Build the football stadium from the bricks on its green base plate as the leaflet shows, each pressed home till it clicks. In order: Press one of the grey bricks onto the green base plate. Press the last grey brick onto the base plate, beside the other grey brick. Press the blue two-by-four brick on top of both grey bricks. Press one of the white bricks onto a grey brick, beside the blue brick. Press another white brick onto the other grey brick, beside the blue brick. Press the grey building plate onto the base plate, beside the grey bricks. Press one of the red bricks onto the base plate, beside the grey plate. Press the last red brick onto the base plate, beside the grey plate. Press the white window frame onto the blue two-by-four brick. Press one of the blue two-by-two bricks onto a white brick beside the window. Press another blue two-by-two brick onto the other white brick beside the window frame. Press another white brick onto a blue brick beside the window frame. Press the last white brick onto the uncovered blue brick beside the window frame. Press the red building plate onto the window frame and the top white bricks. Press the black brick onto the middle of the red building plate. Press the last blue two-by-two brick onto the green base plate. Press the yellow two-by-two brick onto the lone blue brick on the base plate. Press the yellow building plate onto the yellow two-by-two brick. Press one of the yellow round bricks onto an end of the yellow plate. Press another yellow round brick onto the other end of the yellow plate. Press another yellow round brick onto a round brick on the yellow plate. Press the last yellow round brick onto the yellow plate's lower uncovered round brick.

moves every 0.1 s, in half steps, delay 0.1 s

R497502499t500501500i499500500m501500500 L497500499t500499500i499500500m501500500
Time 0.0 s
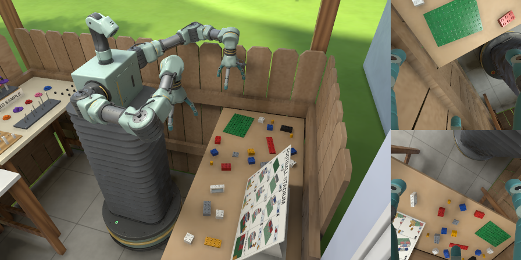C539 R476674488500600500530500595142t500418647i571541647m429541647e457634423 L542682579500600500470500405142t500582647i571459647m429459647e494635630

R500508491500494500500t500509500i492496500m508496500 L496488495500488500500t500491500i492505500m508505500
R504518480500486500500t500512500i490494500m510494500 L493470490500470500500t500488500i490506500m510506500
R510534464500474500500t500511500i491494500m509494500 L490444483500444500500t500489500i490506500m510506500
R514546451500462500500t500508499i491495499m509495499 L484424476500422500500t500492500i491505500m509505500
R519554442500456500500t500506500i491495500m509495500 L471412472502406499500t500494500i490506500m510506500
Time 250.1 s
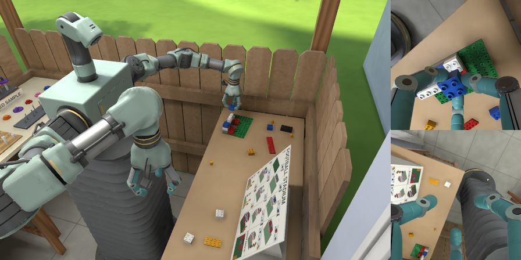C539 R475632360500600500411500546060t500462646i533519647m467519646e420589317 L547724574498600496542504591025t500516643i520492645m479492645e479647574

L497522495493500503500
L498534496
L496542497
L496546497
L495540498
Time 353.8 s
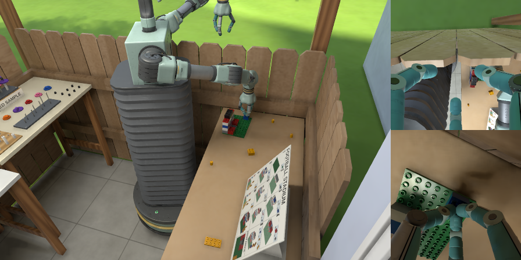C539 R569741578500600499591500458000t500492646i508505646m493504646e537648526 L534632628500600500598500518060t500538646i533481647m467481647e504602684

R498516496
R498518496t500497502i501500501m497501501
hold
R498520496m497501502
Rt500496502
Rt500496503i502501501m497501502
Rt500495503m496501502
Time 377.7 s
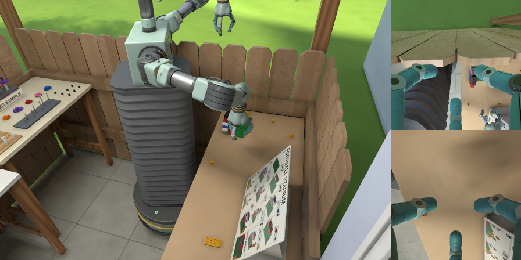C539 R544713495502600500555499417055t500463639i530517636m470517636e515621440 L535633627500600500598500518060t500538646i533481647m467481647e504603684

R452502348498528501500t500502497i499500500m501500500e363520408
R452502348499528503500t500505496i496498499m504498499e363518426
R453504347501528502500t500500497i502501501m497501501
R454502349500528500500t500499498
R454502349500528500500
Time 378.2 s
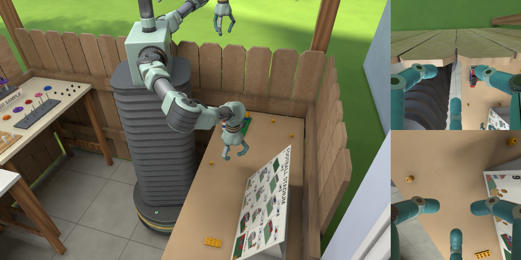C539 R534714462501600500537499407046t500467638i526515635m474515635e485625420 L535633627500600500598500518060t500538646i533481647m467481647e504603684

R454502349498526501500
R454502349498528501500
R455500351500528500500
R452500350500528500500i501500500
R452500350500528500500
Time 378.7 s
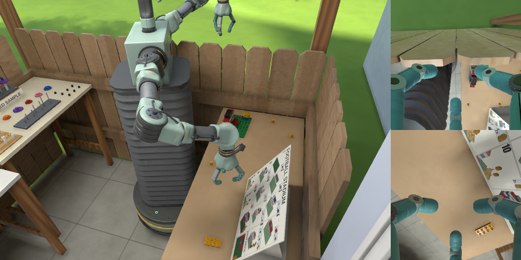C539 R524714428501600500517500401053t500465637i530517636m470517636e461627414 L535632627500600500598500518060t500538646i533481647m467481647e504603684

R452504350498528501500
R455510351498528501500
R456528357498526501500
R459554369500526500500
R466590397500528500500
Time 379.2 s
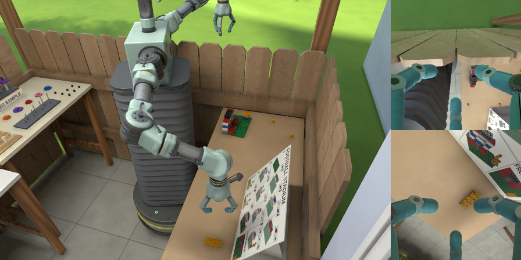C539 R515715396500600501496501400054t500465637i530517636m470517636e452628413 L535632627500600500598500518060t500538646i533481647m467481647e504603684

R480622430498528501500
R489626463497524499500
R495604485497516499500
R496566497497508499500
hold
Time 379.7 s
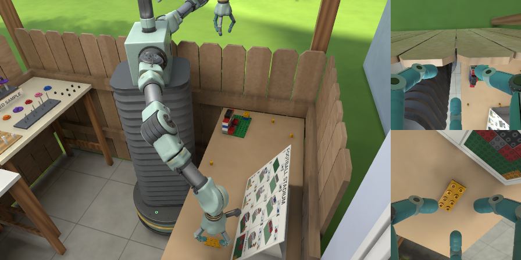C539 R510738380500600501478501403054t500465637i530517636m470517636e470634416 L535633627499600500598500518060t500538646i533481647m467481647e504603684

R497510504
hold
hold
hold
hold
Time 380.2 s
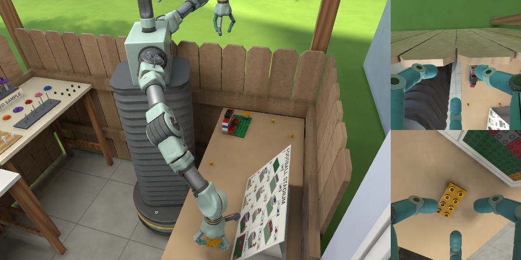C539 R510741380500600500476500403054t500465637i530517636m470517636e472636417 L535632627500600500598500518060t500538646i533481647m467481647e504603684

hold
R498500505
R499500507
hold
hold
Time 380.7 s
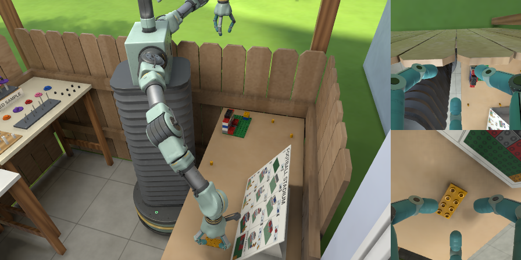C539 R510742381500600500476500403054t500465637i530517636m470517636e472636416 L535633627500600500598500518060t500538646i533481647m467481647e504603684

hold
R494518501500502500500e502514504
R488534503500504500500e509526505
R488544503e511534508
R493538503
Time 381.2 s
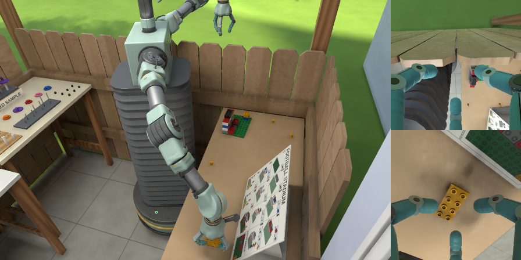C539 R509745381500600500475500403054t500465637i530517636m470517636e472638417 L535633627500600500598500518060t500538646i533481647m467481647e504603684

R496528502
R498520501
R498512501
R498508501
R499506503
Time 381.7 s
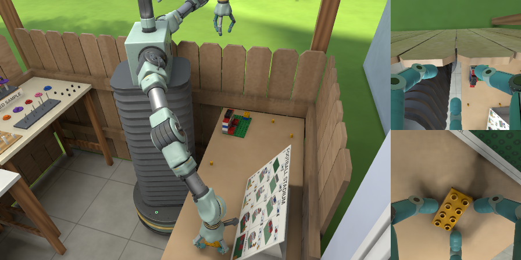C539 R509750381500600500475500403054t500465637i530517636m470517636e474643418 L535633627500600500598500518060t500538646i533481647m467481647e504603684

hold
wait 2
Rt500502497i497498496m504498496
Rt500505496i496498496
Ri496498497m504498497
Ri496498499m504498499
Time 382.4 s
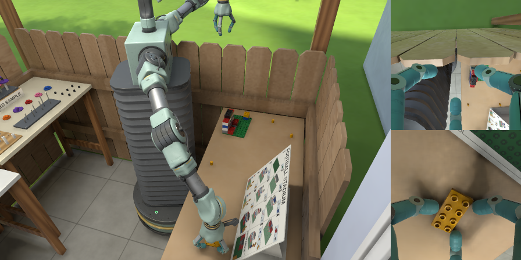C539 R509751381500600500475500403048t500468634i528516633m472516633e475643419 L535632627500600500598500518060t500538646i533481647m467481647e504603684

Ri495498500m504497500
Rt500501500i496498500m504497500
Rt500502500i496497500m504497500
Ri496497500m505498500
Rt500498500i496497500m500500499
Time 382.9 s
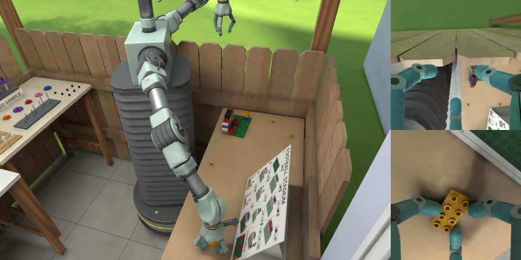C539 R509751381500600500475500403039t500470633i522513633m477513633e475643419 L535632627500600500598500518060t500538646i533481647m467481647e504603684

Ri495497500m499500500
Rt500503499i499499499m501499499
Rt500506498i498498497m505497498
R498502501t500507498i497498497m506496497
Rm505496498
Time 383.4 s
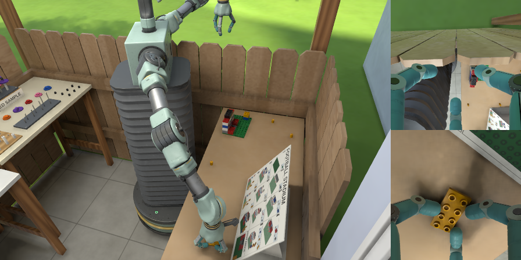C539 R509751381500600500475500403035t500470633i518512632m479513632e475643419 L535632627500600500598500518060t500538646i533481647m467481647e504603684

Ri497496498m503496499
hold
Ri499495499m501496499
hold
hold
R498484501
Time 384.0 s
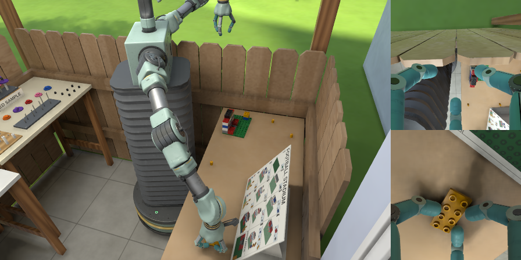C539 R509751381500600500475500403032t500470633i517512632m482513632e475644419 L535633627500600500598500518060t500538646i533481647m467481647e504603684

R498468505
R504450518
R511446541
R525454584500502500500
R536468622t500506497i500495499m500496499
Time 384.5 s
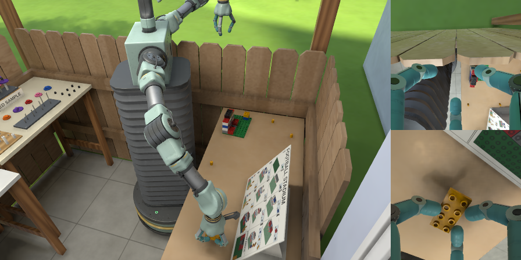C539 R511743385500600500475500403032t500470634i517512632m482512632e470637416 L535632627500600500598500518060t500538646i533481647m467481647e504603684

R545482649
R548490656500502500500
R549494658500504500500
R549494658
R549494658500504500500e562504514
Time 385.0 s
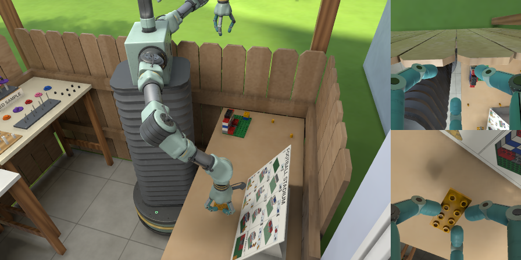C539 R521739416500600500473500404032t500470634i517512632m482512632e468633415 L535633627500600500598500518060t500538646i533481647m467481647e504603684

R547494659502504499500
R549494658502504499500
R547496659
R549496658501504502500m499496499
R549496658
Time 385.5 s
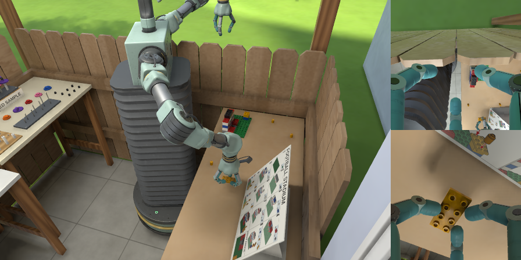C539 R531738451500600500471500404032t500470634i517512632m482512632e483635420 L535633627500600500598500518060t500538646i533481647m467481647e504603684

R549496658502504499500e613518564
R547496657
R547494657502502499500
R548494656500504500500
R549496658
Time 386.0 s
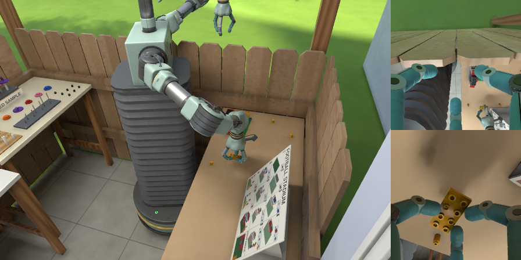C539 R542736485500600501469501405032t500470634i517512632m482512632e506639433 L535633627500600500598500518060t500538646i533481647m467481647e504603684

R549496658
R547496657502502499500
R547496657
R546496656502504499500i499497498m502497498
R548494656
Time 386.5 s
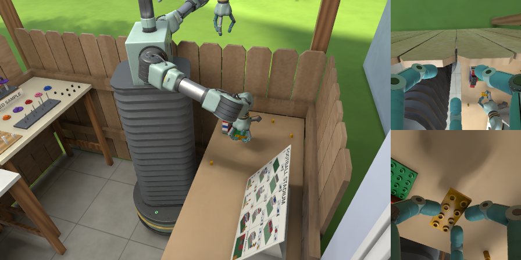C539 R553735519500600501466501406032t500470634i517512632m482512632e527645458 L535633628500600500598500518060t500538646i533481647m467481647e504603684

R548494656501504497500
R548494656
R548496655501504497500
R548496655
R547500653
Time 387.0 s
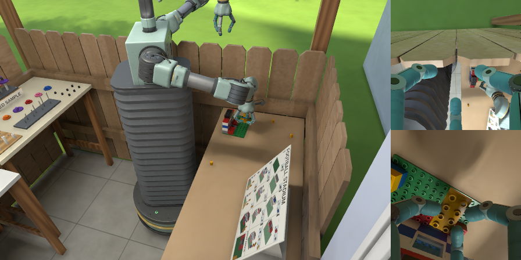C539 R564734553500600501464501407032t500470634i517512631m483512631e538648489 L535633628500600500598500518060t500538646i533481647m467481647e504603684

R541502645502502499500
R514514600
R489522547
R480520505
R486512494
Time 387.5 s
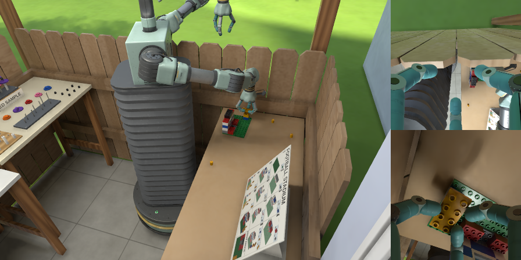C539 R569736577500600501463501407032t500470634i517512631m483512631e538651518 L535633628500600500598500518060t500538646i533481647m467481647e504602684

R495504494
hold
hold
hold
hold
